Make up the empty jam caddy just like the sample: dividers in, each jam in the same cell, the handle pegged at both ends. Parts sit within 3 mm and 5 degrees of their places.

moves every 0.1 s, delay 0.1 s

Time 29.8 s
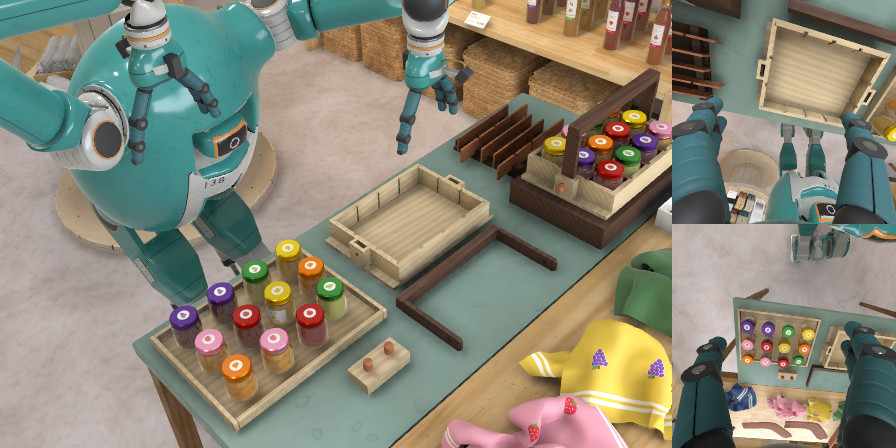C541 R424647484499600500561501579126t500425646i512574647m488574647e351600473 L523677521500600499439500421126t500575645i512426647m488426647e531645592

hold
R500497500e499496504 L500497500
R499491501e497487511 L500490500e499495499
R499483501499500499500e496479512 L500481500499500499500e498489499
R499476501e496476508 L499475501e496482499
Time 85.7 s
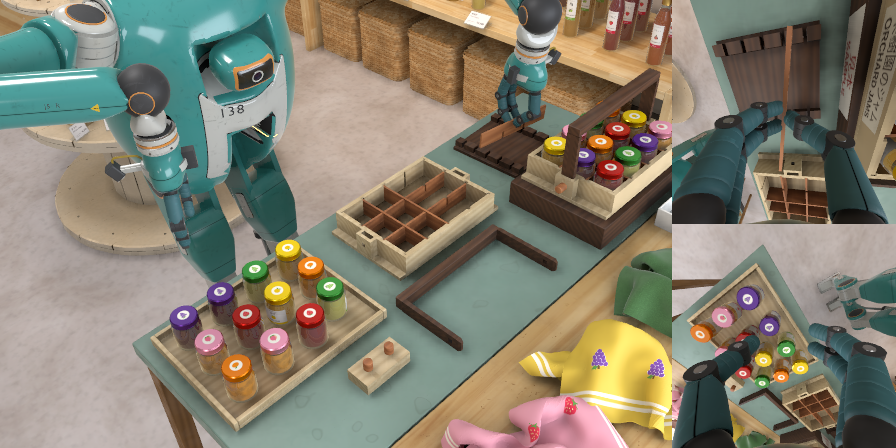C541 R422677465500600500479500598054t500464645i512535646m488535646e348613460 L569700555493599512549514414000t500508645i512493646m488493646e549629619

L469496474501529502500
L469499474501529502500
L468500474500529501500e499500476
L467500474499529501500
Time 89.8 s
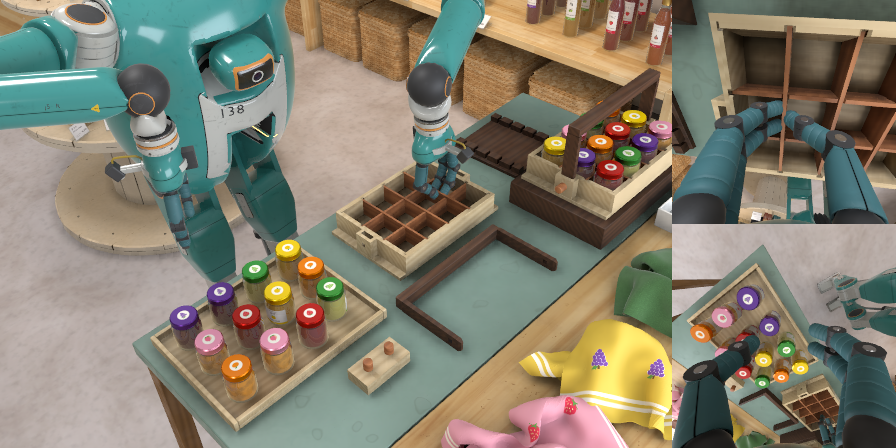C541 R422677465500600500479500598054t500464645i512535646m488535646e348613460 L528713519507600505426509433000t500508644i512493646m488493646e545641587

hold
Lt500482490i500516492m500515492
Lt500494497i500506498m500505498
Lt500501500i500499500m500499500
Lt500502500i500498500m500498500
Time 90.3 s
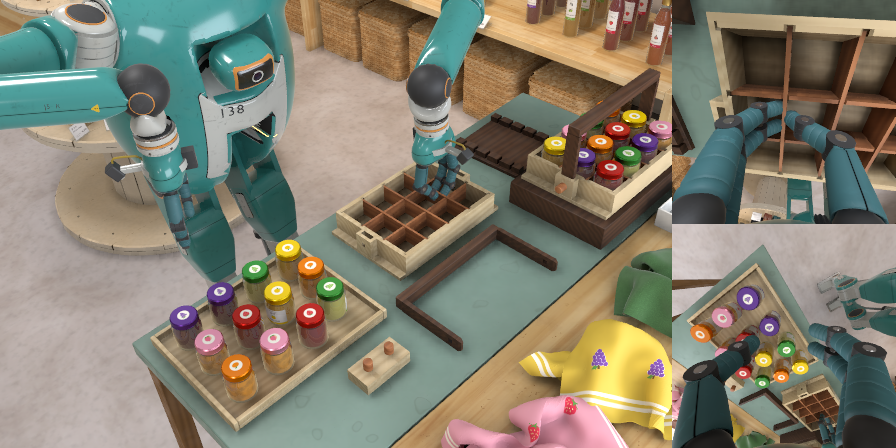C541 R422677465500600500479500598054t500464645i512535646m488535646e348613460 L528714519507600505426509433000t500509645i512493646m488492646e545641587

Lt500503500i500497500m500497500
Lt500503500i500496500m500496500
Lt500503500m500497500
Li500497500
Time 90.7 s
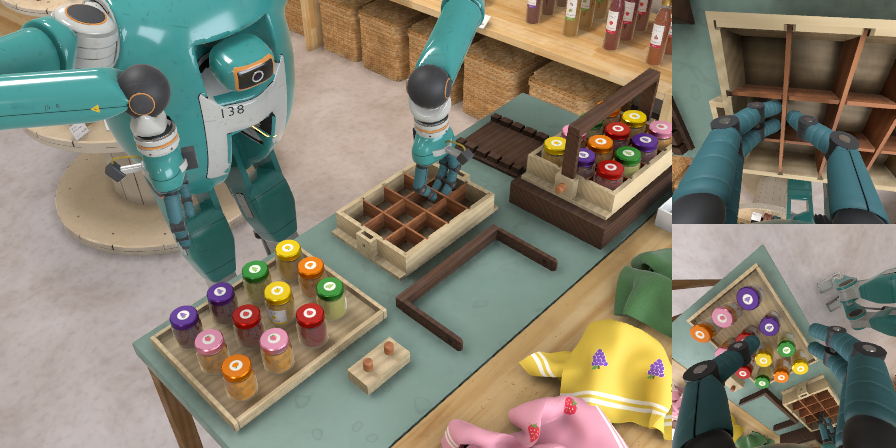C541 R422677465500600500479500598054t500464645i512535646m488535646e348613460 L528714519507600505426509433006t500512645i512489647m488489646e545641587

R499500499 L500498500t500502500i500498500m500498500
R496504493500501500500 L500492500
R491508486500503500500 L500484502500498500500
R486512477500504500500 L501478512499491500500t500501501
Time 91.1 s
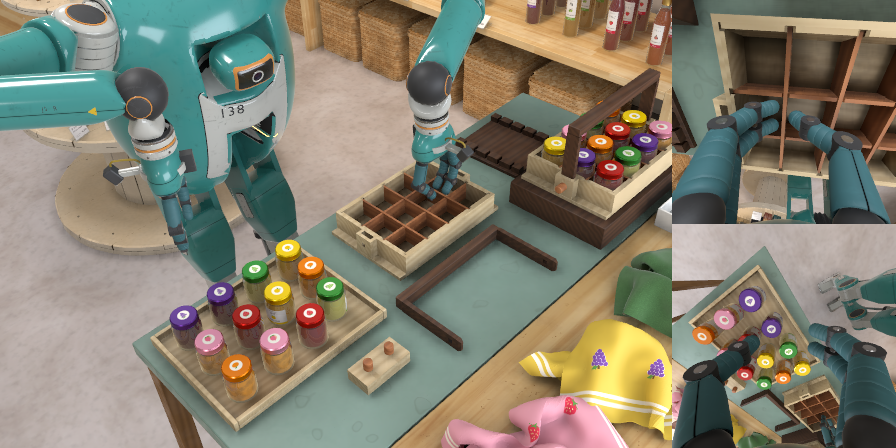C541 R421678463500600500481500598054t500464645i512535646m488535646e348613460 L528711520507600505426509433011t500514645i512487647m488486646e546641587

R482515469501505500500 L502477524499484501500
R478519463501506500500 L504477535499477501500
R475521459501506501500 L504478542499472501500e509481543
R474522458501507501500 L504478545498470501500e506479547
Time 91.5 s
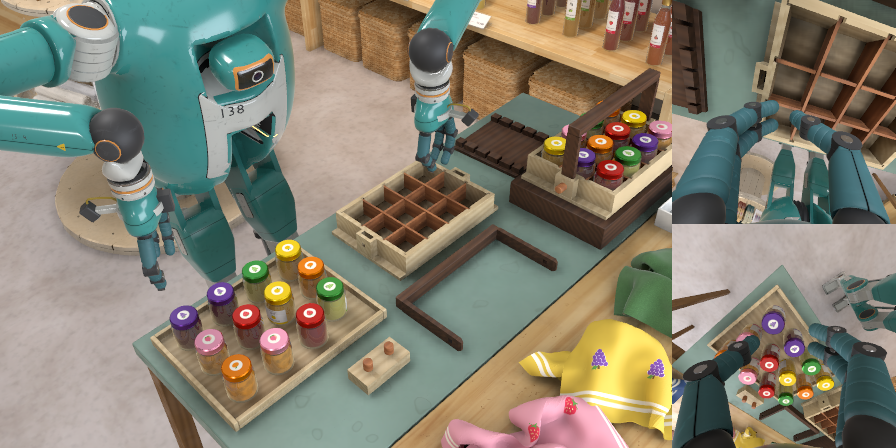C541 R413685449500600502489498599054t500464645i512535646m488535646e342614463 L528701531505600504447506415012t500515646i512486647m488486646e548635597

R475522459501507500500 L504478545498470501500
R478521464500506500500 L504478544498471501500
R483520472500504500500 L503478543499471502500
R490519484500502500500 L503481538499474502500
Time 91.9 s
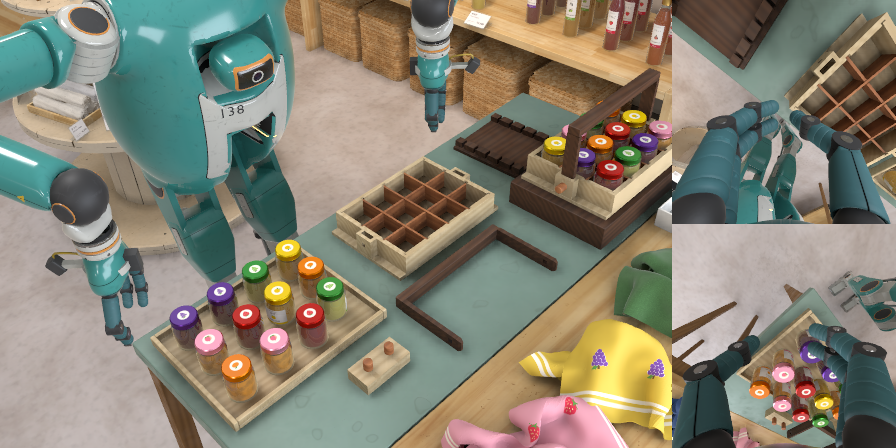C541 R404694432500600504498496600054t500464645i512535646m488535646e340617463 L530692551502600501489502401012t500515646i512486647m488486646e549626619

R496517494 L503484532499478501500
R500510499 L502488524500484501500
R500503500 L502492516500489501500
L501496508
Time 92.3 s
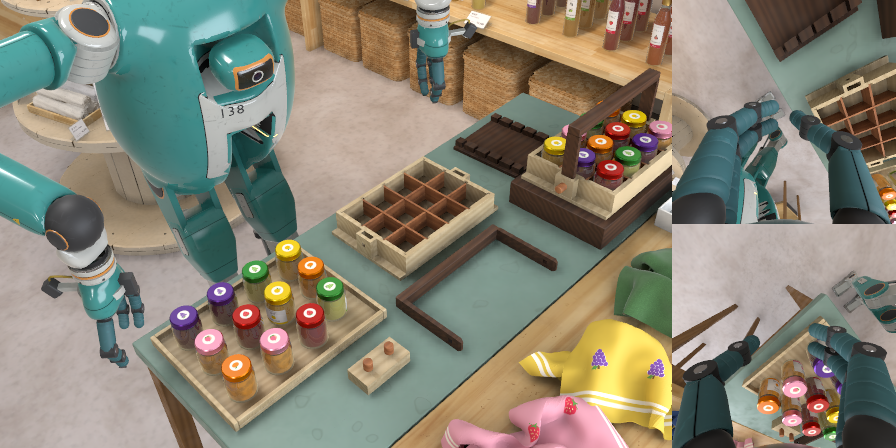C541 R402700429500600504499496600054t500464645i512535646m488535646e341619462 L530685563500600500518500402012t500515646i512486647m488486646e545618635

L500499503500499500500
hold
hold
B501501500
B502505500
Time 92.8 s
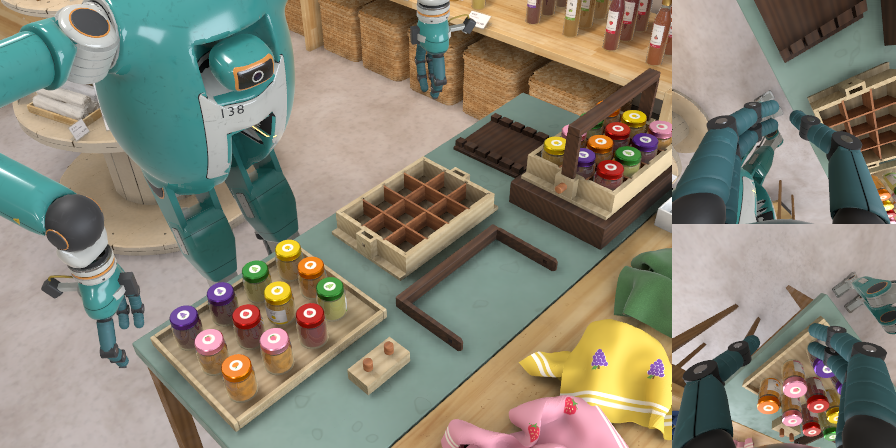C541 R402700429500600504499496600054t500464645i512535646m488535646e341619462 L531685565500600500521500402012t500515646i512486647m488486646e544617638

B505512500
B507518499
B510523499
B512528499
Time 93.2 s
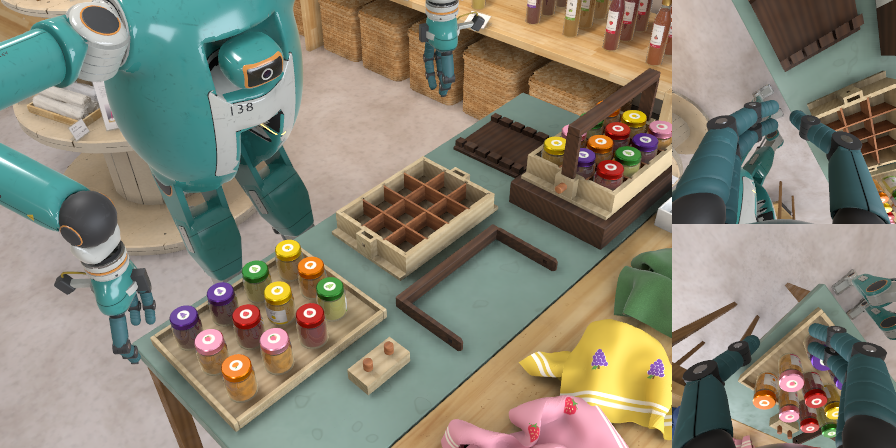C541 R408700431500600504499496600054t500464645i512535646m488535646e345619464 L536685566500600500521500402012t500515646i512486647m488486646e549617640

B513531499
B514533499
B514535499
B515535499
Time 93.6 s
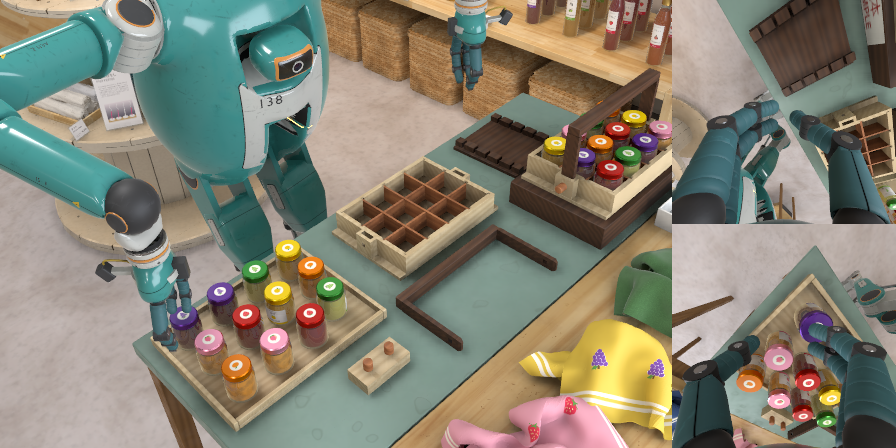C541 R421700436500600504499496600054t500464645i512535646m488535646e358619469 L550685571500600500521500402012t500515646i512486647m488486646e562617644

B514534498
L500500499 B513532498
B512529499
B511524500
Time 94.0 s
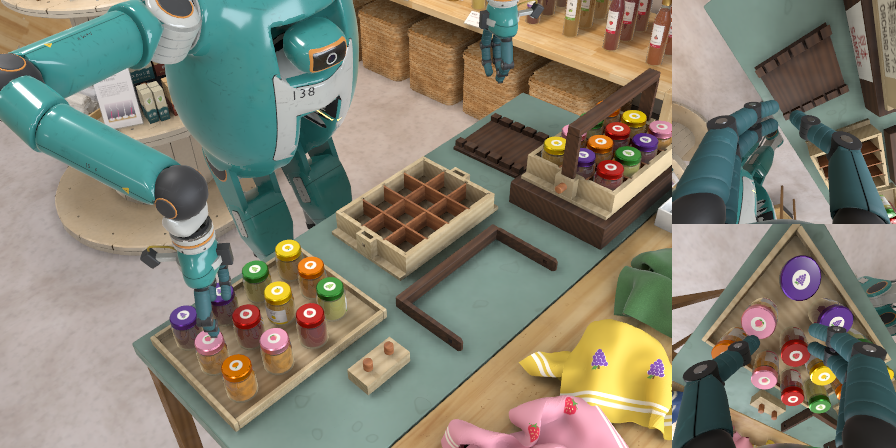C541 R436700441500600504500496600054t500464645i512535646m488535646e373619475 L565685576500600500520500402012t500515646i512486647m488486646e578617648

B508519500
B506514499
B503508499
hold
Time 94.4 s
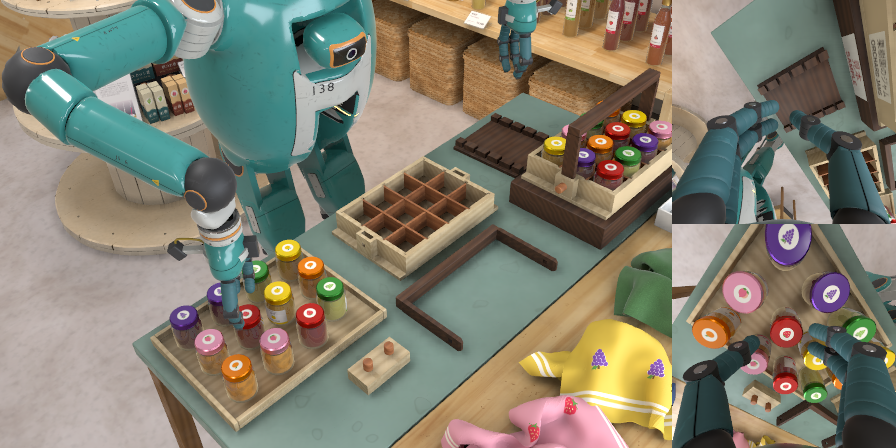C541 R444700444500600504500496600054t500464645i512535646m488535646e382619478 L574685578500600500520500402012t500515646i512486647m488486646e587617651

hold
hold
hold
hold
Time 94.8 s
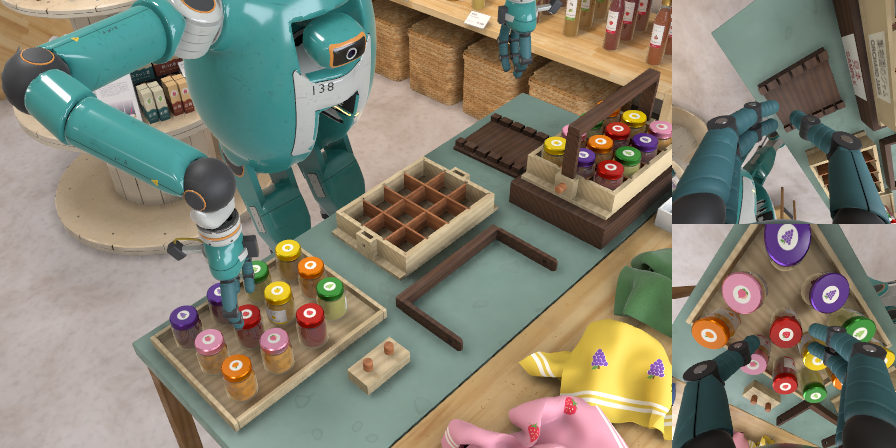C541 R443700444500600504500496600054t500464645i512535646m488535646e382619478 L573685578500600500520500402012t500515646i512486647m488486646e588617651

hold
hold
R501508501
R503516503
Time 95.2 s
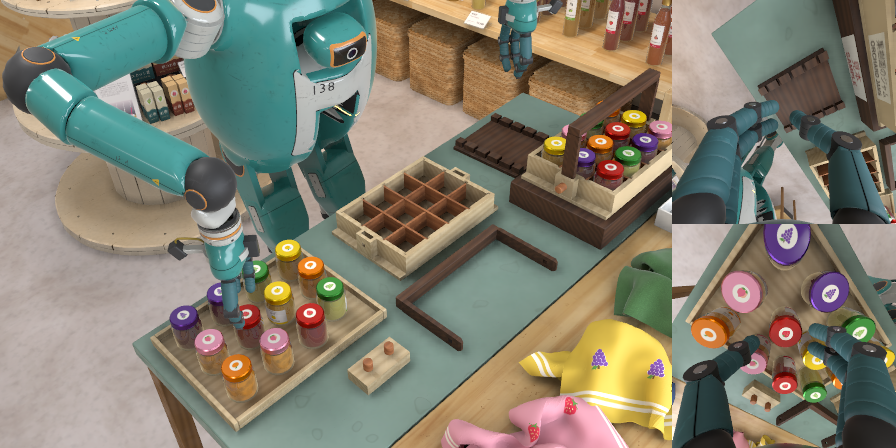C541 R444700444500600504500496600054t500464645i512535646m488535646e383619478 L573685578500600500520500402012t500515646i512486647m488486646e588617651

R502518503
R501515501
R500509500
hold
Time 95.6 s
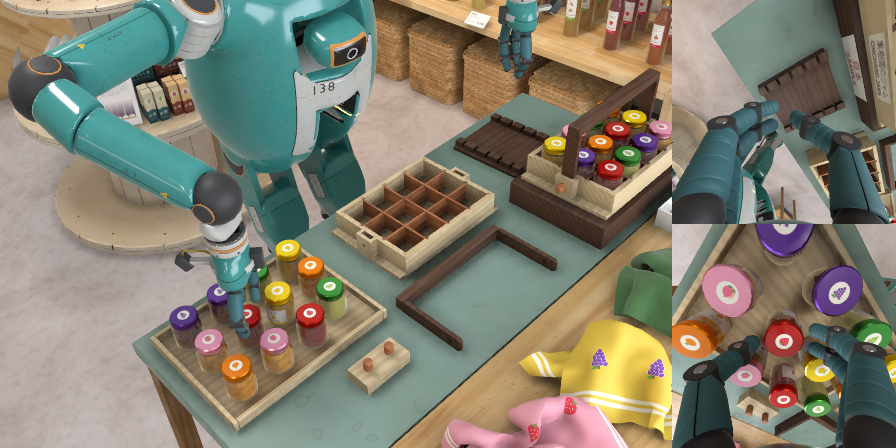C541 R444707445500600504500496600054t500464645i512535646m488535646e384622477 L573685578500600500520500402012t500515646i512486647m488486646e588617651

hold
R500500500
Rt500504500i500496500m500496500
Rt500505500i500495500m500495500
Rt500505500
Rt500505500i500495500m500495500
Rt500501500i500495500m500495500
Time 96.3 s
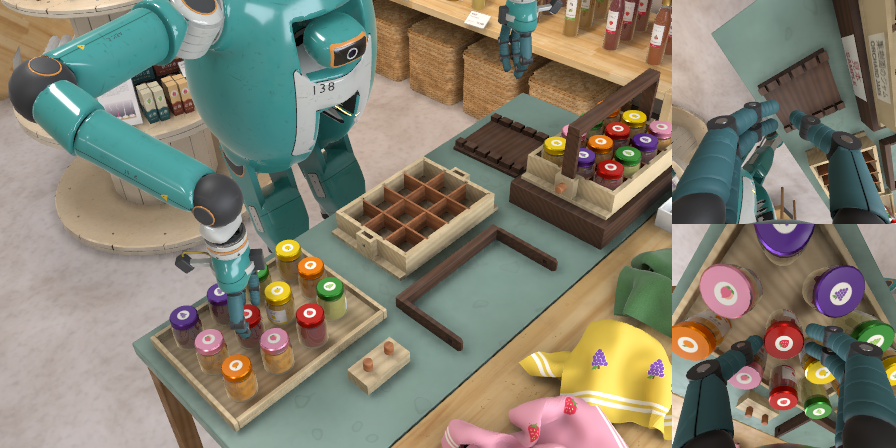C541 R444707445500600504500496600045t500468645i512531646m488531646e384622477 L573685578500600500520500402012t500515646i512486647m488486646e588617651

Rt500499500i500495500m500495500
Rt500501500i500500501m500499500
Rt500513497i500494498m500493498
Rt500524493i500486496m500486496
Rt500530489i500479493m500479494
R500499500t500527489m500479493
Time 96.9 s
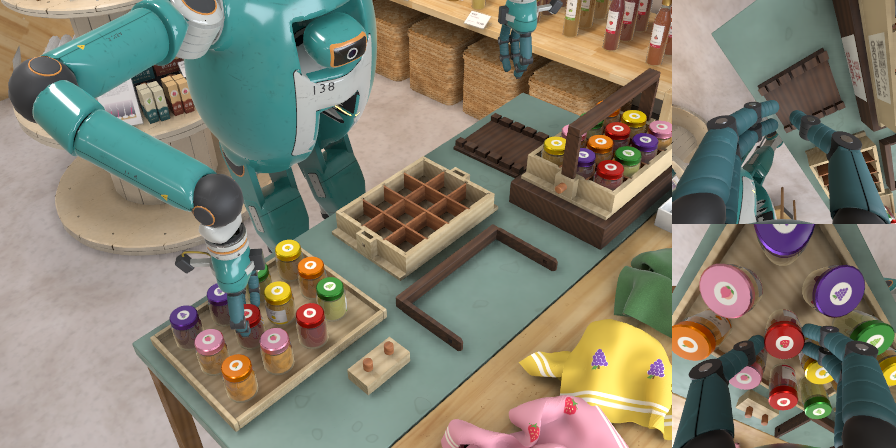C541 R444707445500600504500496600040t500471645i512527646m488528646e384622477 L573685578500600500520500402012t500515646i512486647m488486646e588617651

R500492500t500528489i500477493m500477493
R500482500
R500471500
R503464501
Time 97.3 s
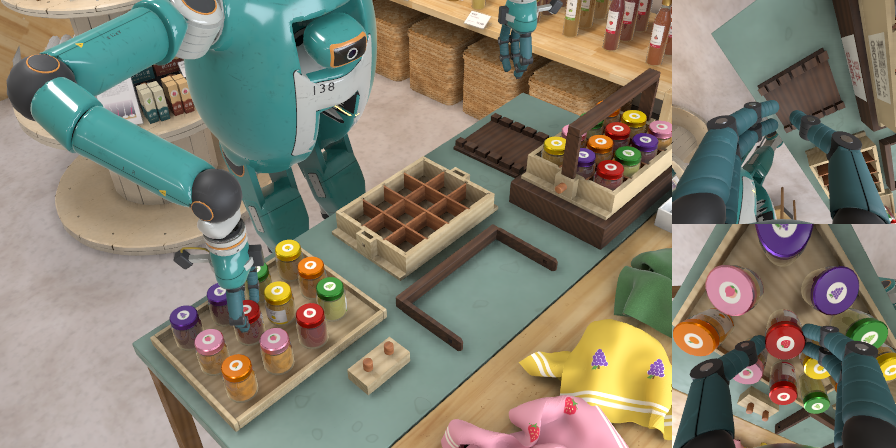C541 R444704445500600504500496600038t500472645i512527646m488528646e383621477 L573685578500600500520500402012t500515646i512486647m488486646e588617651

R515465509501500500500
R529472517503500500500
R539483524504499500500
R544491527504499500500
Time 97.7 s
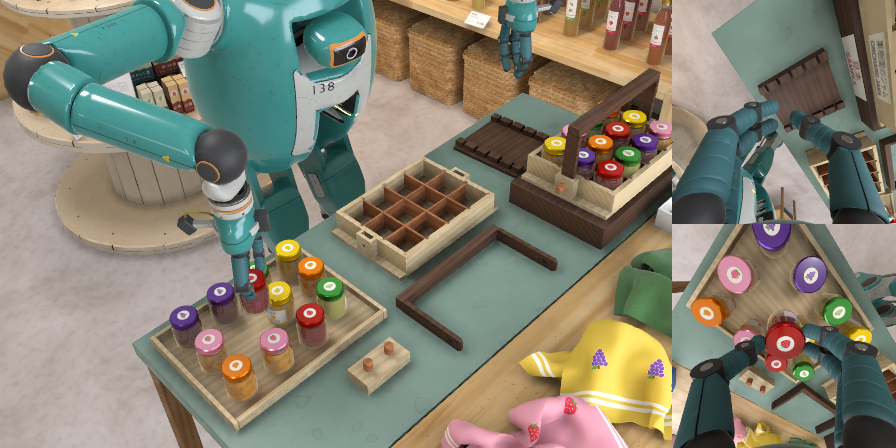C541 R450690449500600506500494600038t500472645i512527646m488528646e384618477 L573685578500600500520500402012t500515646i512486647m488486646e588617651

R545496527504499500500e530507485
R545498527504499499500e532505486
R546499528503499499500
R546501528504499500500
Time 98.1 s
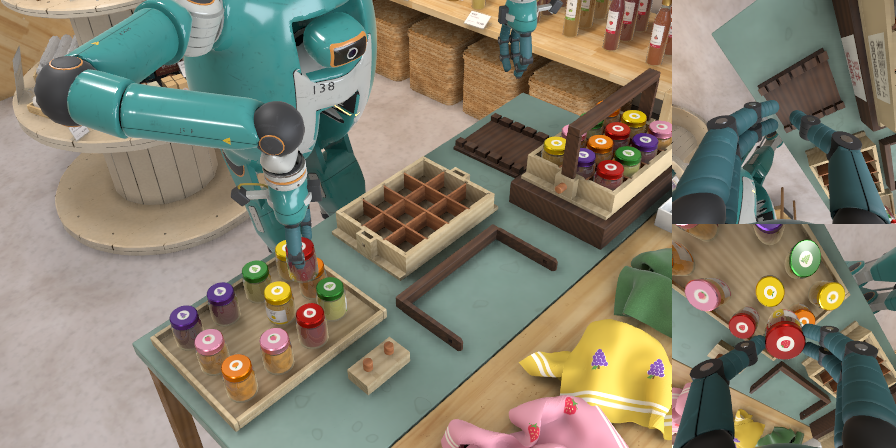C541 R469687461500599511498489599038t500472645i512527646m488528646e397621471 L573685578500600500520500402012t500515646i512486647m488486646e588617651

R545499527504499499500
R545500528504499499500
R545501528504499499500
R543502527503499499500e542507497
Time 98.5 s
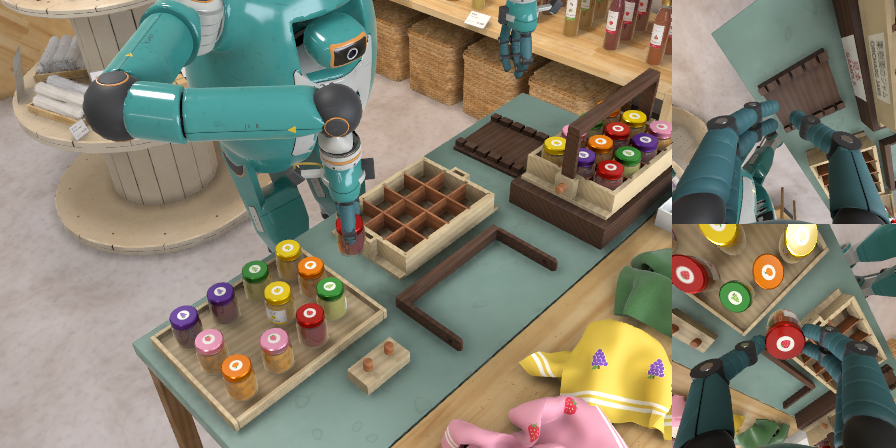C541 R489687473501599517497483599038t500472645i512527646m488528646e414626467 L573685578500600500520500402012t500515646i512486647m488486646e588617651

R538503524503499499500e537505499
R532504520
R523505514502500500500
R516503509
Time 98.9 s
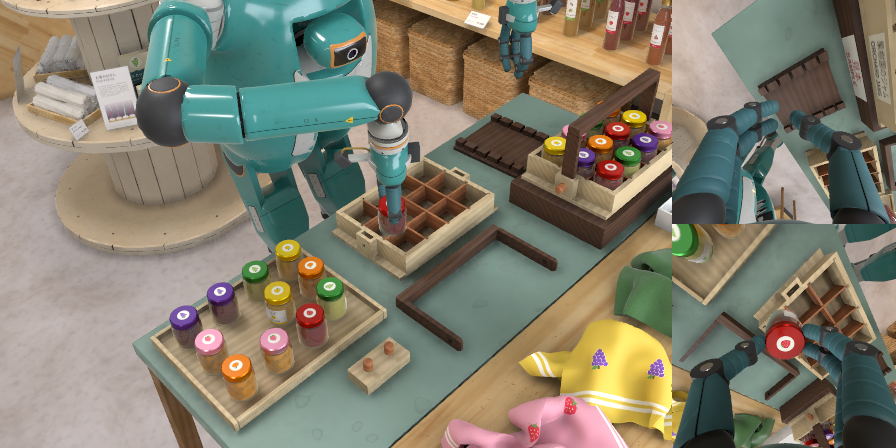C541 R505689484501598521495479598038t500472645i512527646m488528646e431629466 L573685578500600500520500402012t500515646i512486647m488486646e588617651

R508502505501500499500
hold
hold
hold
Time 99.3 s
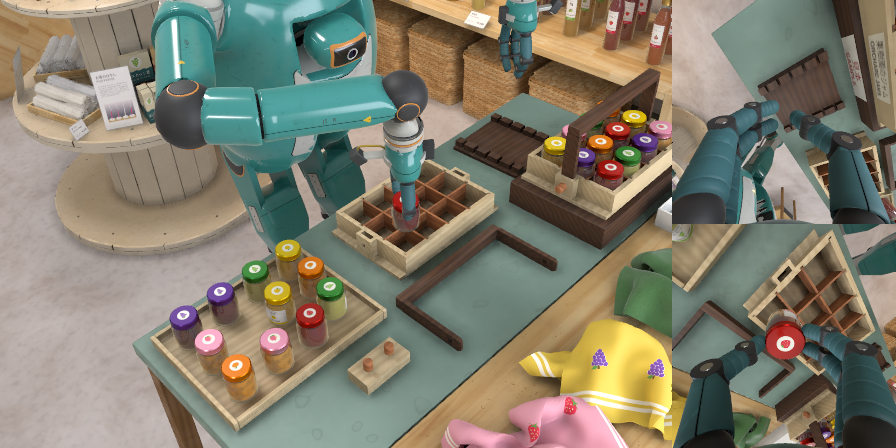C541 R510690487501597523495478597038t500472645i512527646m488528646e435630467 L573685578500600500520500402012t500515646i512486647m488486646e588617651

R498500498
R497501497
R497504497
R499508499
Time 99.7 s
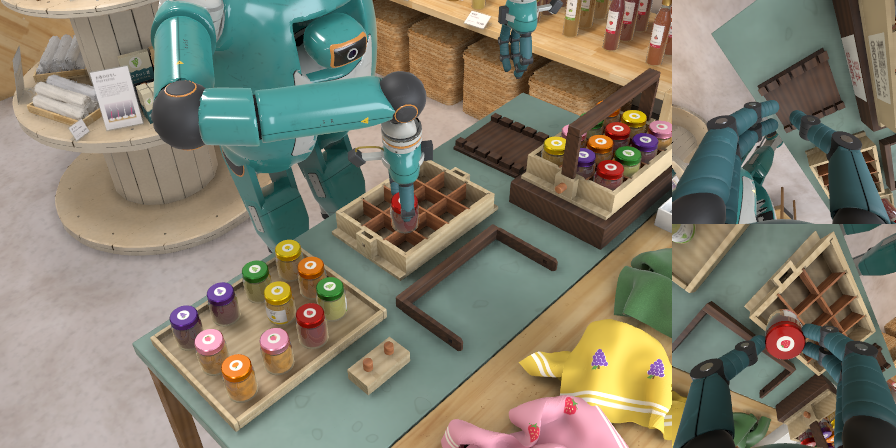C541 R509690486501597523495477597038t500472645i512527646m488528646e434631467 L573685578500600500520500402012t500515646i512486647m488486646e588617651

R500513500
R500515500
R500514500
R500510500
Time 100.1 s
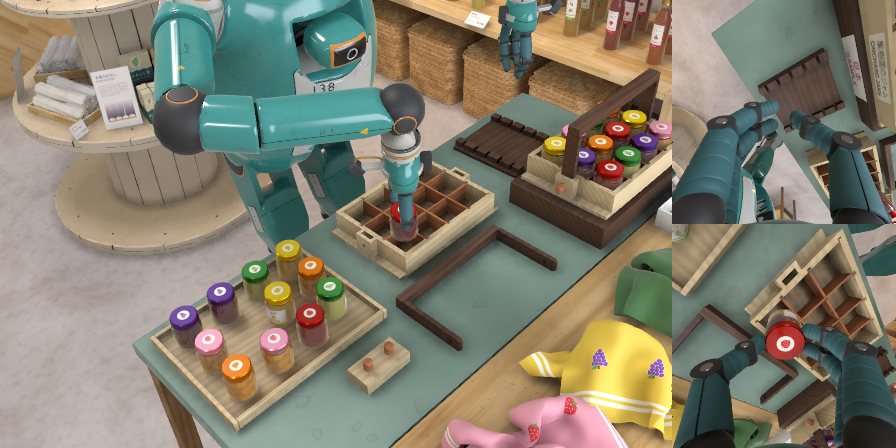C541 R509695486501597523495477597038t500472645i512527646m488528646e434633467 L573685578500600500520500402012t500515646i512486647m488486646e588617651

R500505498
R500502497
R500501501496499500500
R500501505492499501500
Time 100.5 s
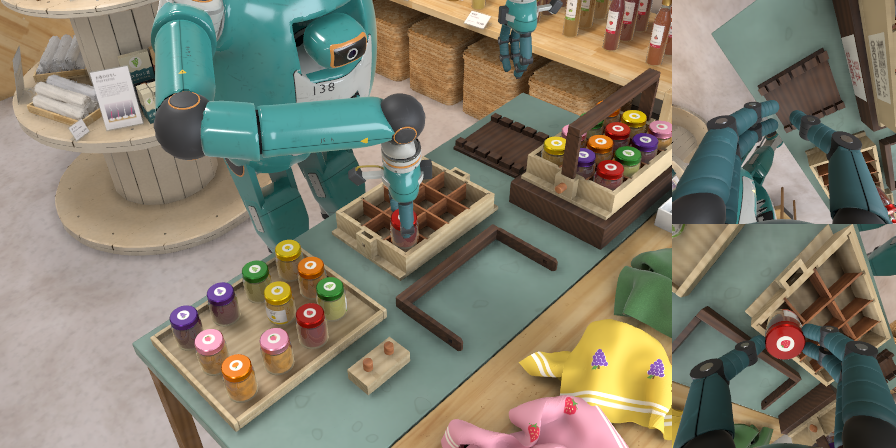C541 R509698485501597523495477597038t500472645i512527646m488528646e434635467 L573685578500600500520500402012t500515646i512486647m488486646e588617651

R500502506490500501500
R500504506490500501500
R500508505493500500500
R500512504496500500500e504501501
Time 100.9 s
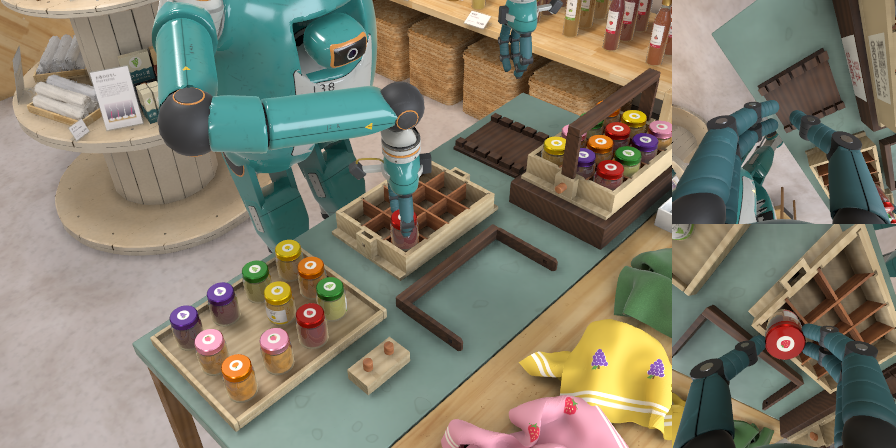C541 R509700487500600509495491599038t500472645i512527646m488528646e436634467 L573685578500600500520500402012t500515646i512486647m488486646e588617651

R500513502
R501511501
R500510500
R500507500
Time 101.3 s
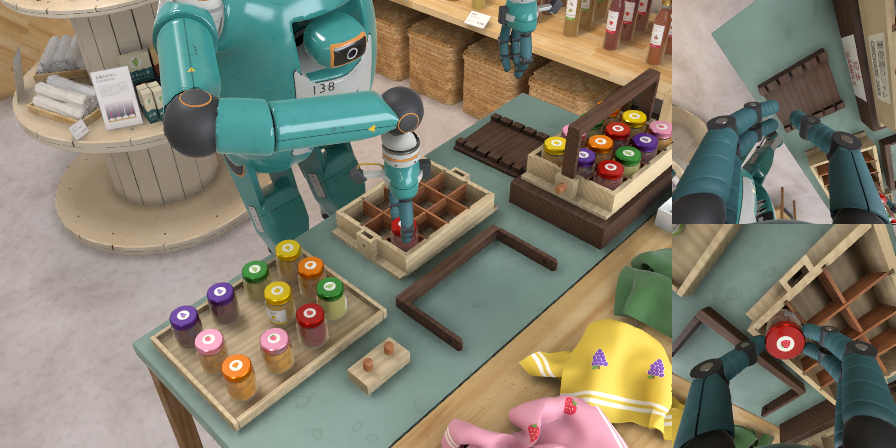C541 R509705488500600506495494600038t500472645i512527646m488528646e437635467 L573685578500600500520500402012t500515646i512486647m488486646e588617651

R500503500
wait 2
Rt500514496i500488497m500488497
Rt500499500i500499500m500499500
Rt500498500i500501500m500501500
Rt500498500i500503500m500503500
R500501499t500497500i500504500m500504500
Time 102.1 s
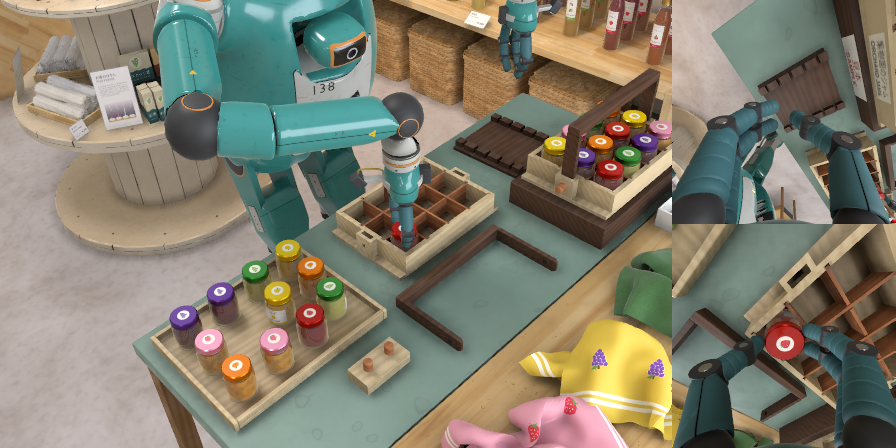C541 R509707488500600506495494600043t500469645i512529647m488530647e437636467 L573685578500600500520500402012t500515646i512486647m488486646e588617651

Rt500495500i500506500m500506500
Rm500504500
hold
hold
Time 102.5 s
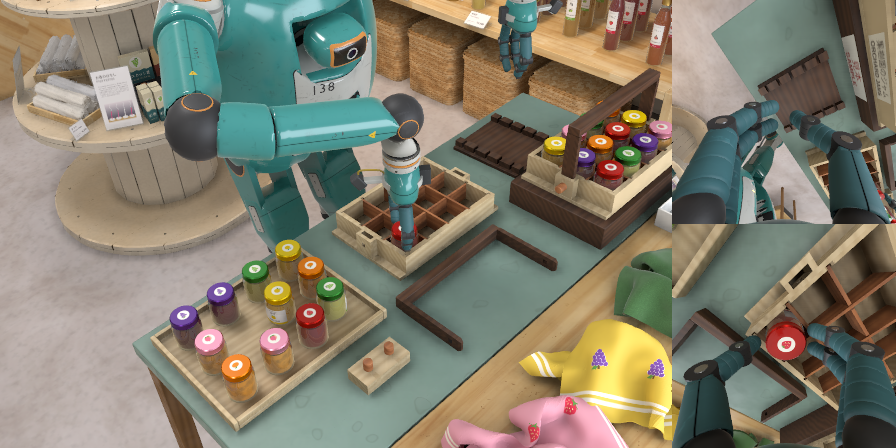C541 R509707488500600506495494600053t500465645i512534647m488535647e437636467 L573685578500600500520500402012t500515646i512486647m488486646e588617651

hold
R499495500
R497488499
R489483496
R474485491500501500500
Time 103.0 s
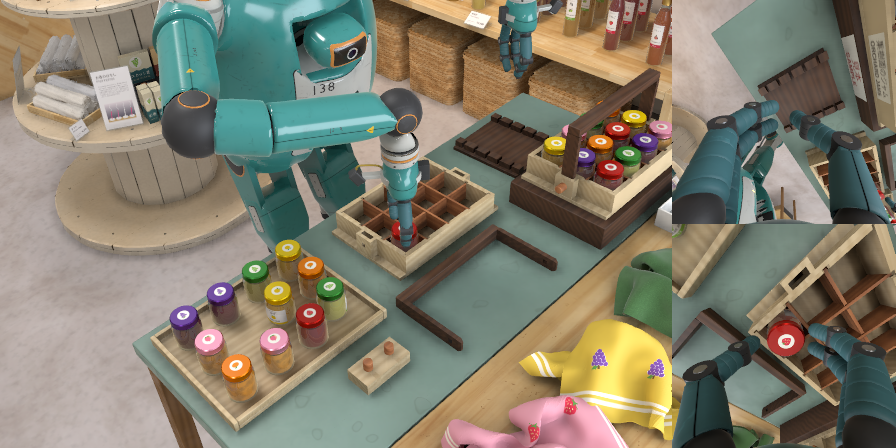C541 R508704488501600506495494600053t500465645i512535647m488535647e436635467 L573685578500600500520500402012t500515646i512486647m488486646e588617651

R461489486500502501500
R453493482500502501500
R450496481500502500500
R448499481500502500500e448485507
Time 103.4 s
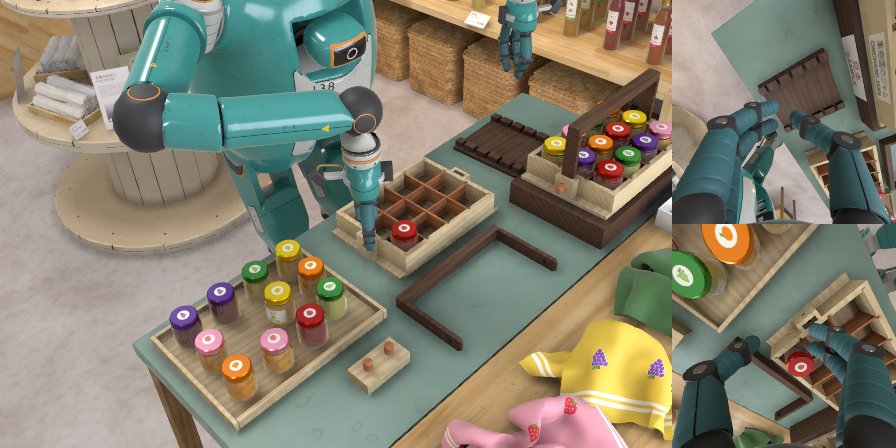C541 R490699481500600505497495600053t500465645i512535647m488535647e421630466 L573685578500600500520500402012t500515646i512486647m488486646e588617651

R448500481500502500500
R448500480500502501500
R449499480499502501500
R449500481499502500500
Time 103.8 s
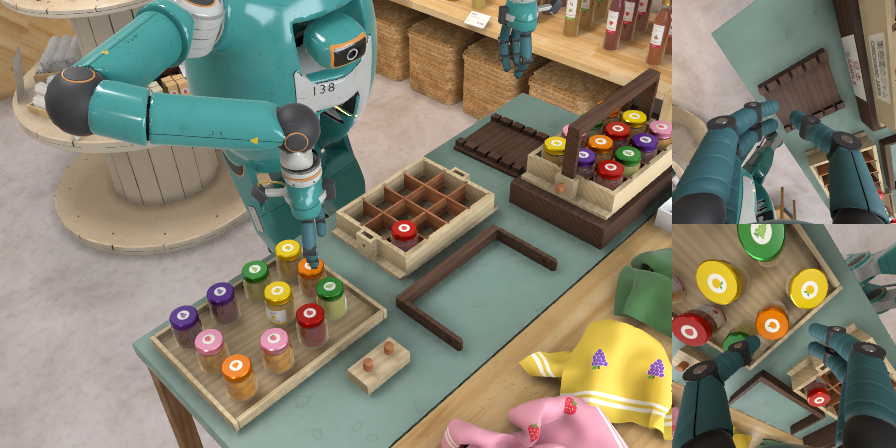C541 R468699472500600505501495600053t500465645i512535647m488535647e398624470 L573685578500600500520500402012t500515646i512486647m488486646e588617651

R448500481500503500500
R448500481
R452500481500502501500
R458500484499502501500
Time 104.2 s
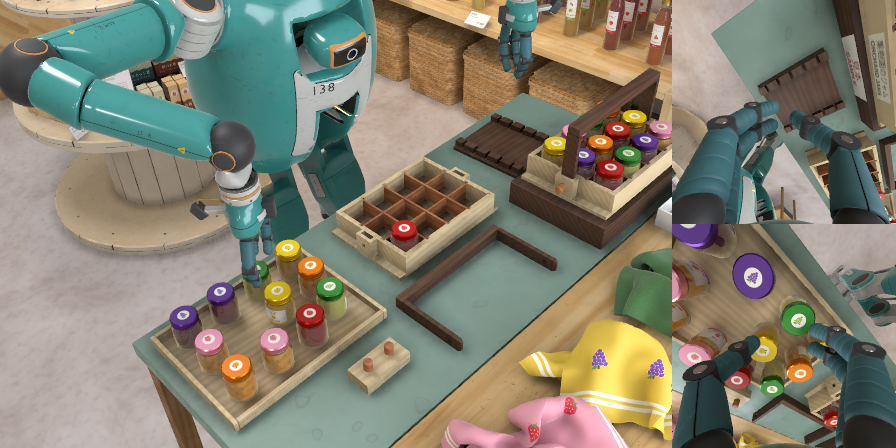C541 R446699464501600505504495600053t500465645i512535647m488535647e380617480 L573685578500600500520500402012t500515646i512486647m488486646e588617651

R466500488
R476500491500501500500
R486500494
hold
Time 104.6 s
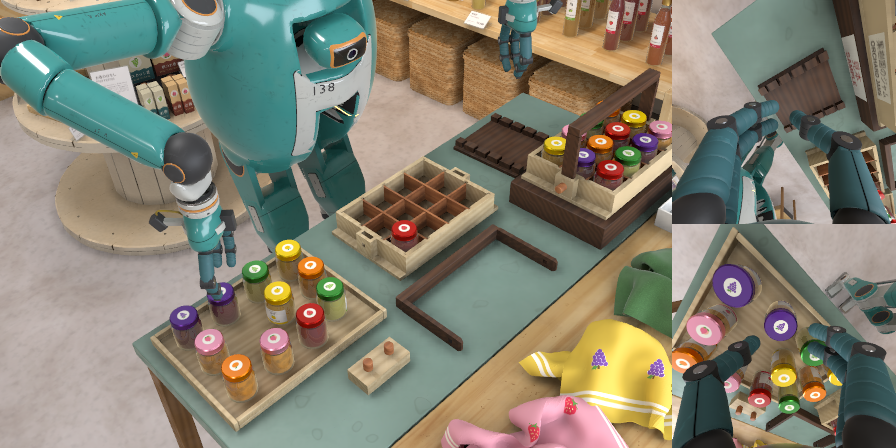C541 R433699458501600504506496600053t500465645i512535647m488535647e372611487 L573685578500600500520500402012t500515646i512486647m488486646e588617651

hold
R500500500
hold
R500505500
R500513500
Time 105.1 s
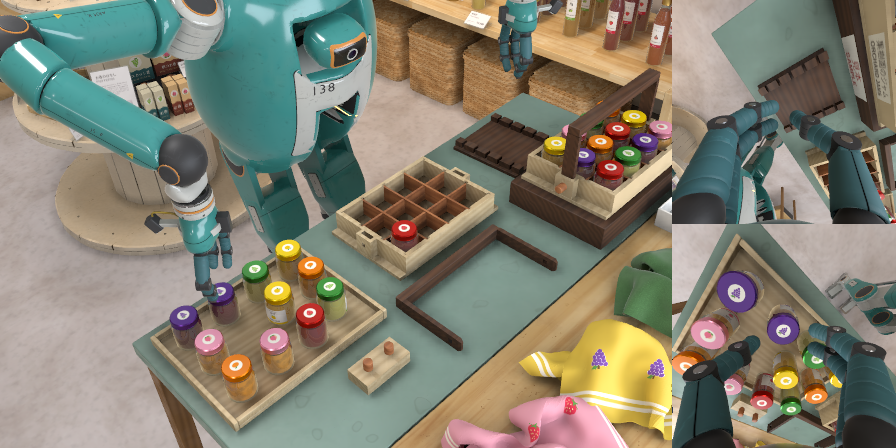C541 R432699458501600504506496600053t500465645i512535647m488535647e372611488 L573685578500600500520500402012t500515646i512486647m488486646e588617651

R500518500
R500518500
R500514500
hold
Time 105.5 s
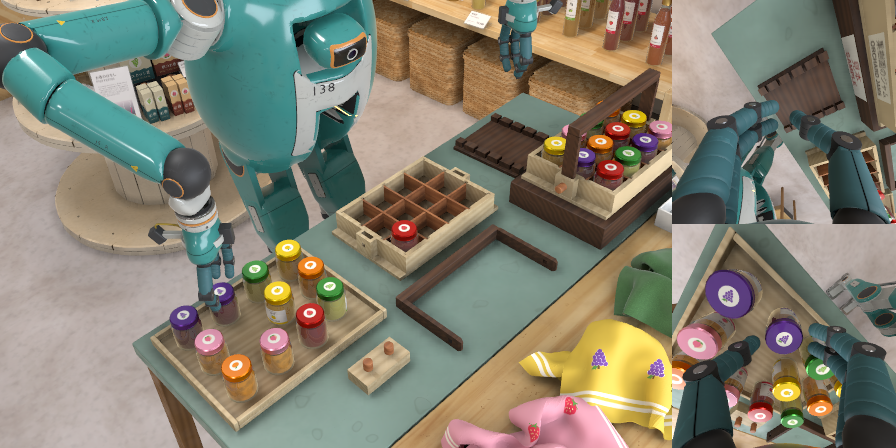C541 R432706458500600504506496600053t500465645i512535647m488535647e373613486 L573685578500600500520500402012t500515646i512486647m488486646e588617651

R500501500
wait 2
Rt500504500i500495500m500495500
hold
Rt500504500i500495500m500495500
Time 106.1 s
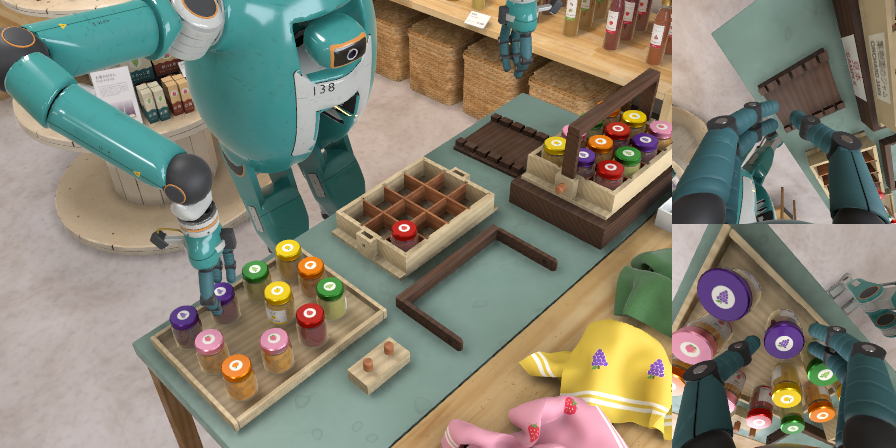C541 R433707458501600504506496600052t500465645i512534647m488534647e374614485 L573685578500600500520500402012t500515646i512486647m488486646e588617651

R500500500500500501500t500504500i500495500m500495500
Rt500504500i500495500m500495500
Rt500499500i500495500m500495500
Rt500501500i500499500m500499500
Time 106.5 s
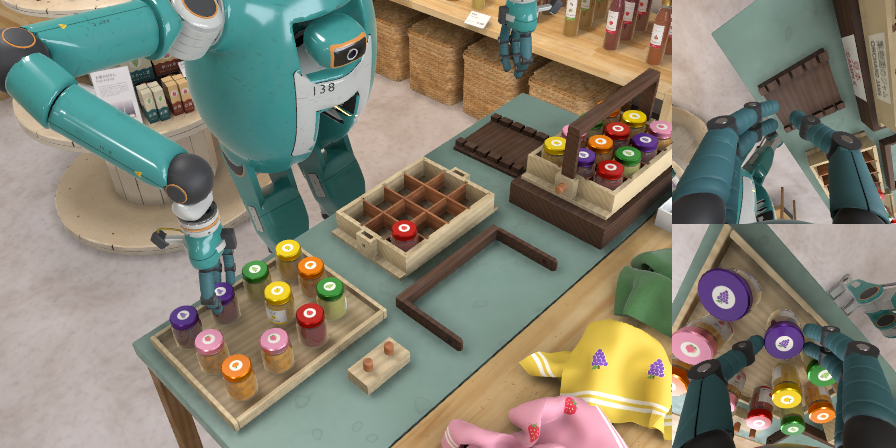C541 R432707458500600504506496600042t500469645i512528647m488528647e374614485 L573685578500600500520500402012t500515646i512486647m488486646e588617651

Rt500511498i500492498m500492498
Rt500523493i500485495m500485495
Rt500529489i500479493m500479493
R500496500
R500488500t500528489i500478493m500478493
R500476500t500527490
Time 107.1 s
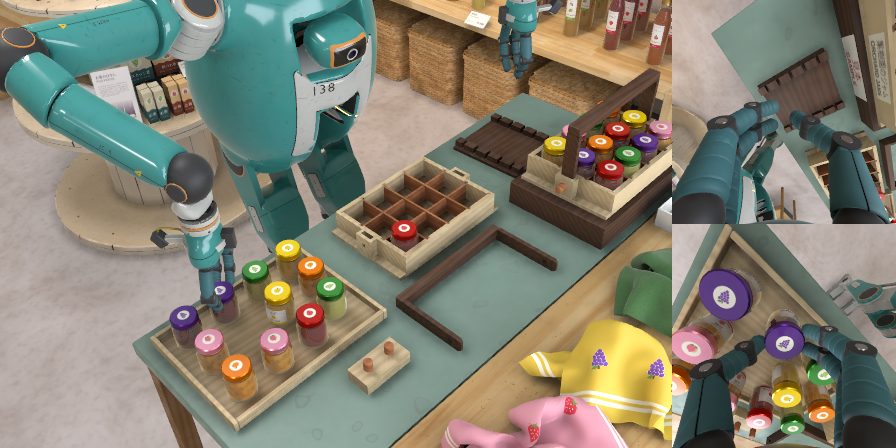C541 R432706458500600504506496600038t500472645i512527646m488527646e374614485 L573685578500600500520500402012t500515646i512486647m488486646e588617651

R500466500
R508464505500500499500
R522468513500500498500
R534477520500500497500
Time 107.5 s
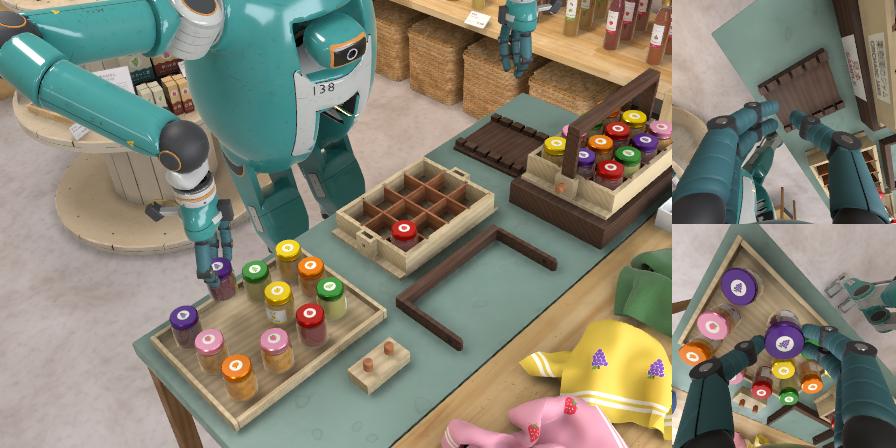C541 R435693460501600504506496600038t500472645i512527646m488527646e372610489 L573685578500600500520500402012t500515646i512486647m488486646e588617651

R542487524500500497500
R545494527501500497500e520508481
R546497527501500496500
R546498527500500496500
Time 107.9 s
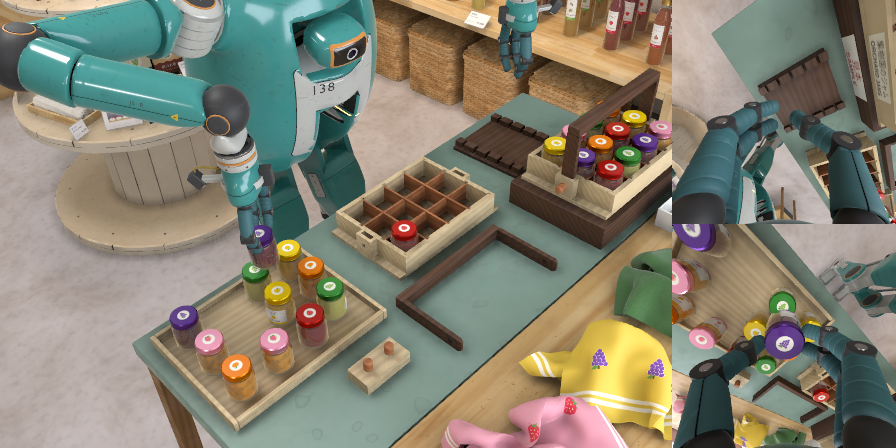C541 R453687471505600504506496600038t500472645i512527646m488527646e377612483 L573684578500600500520500402012t500515646i512486647m488486646e588617651

R545501528501500497500
R545500527501500496500
R545500527500500496500
R545500527500500496500
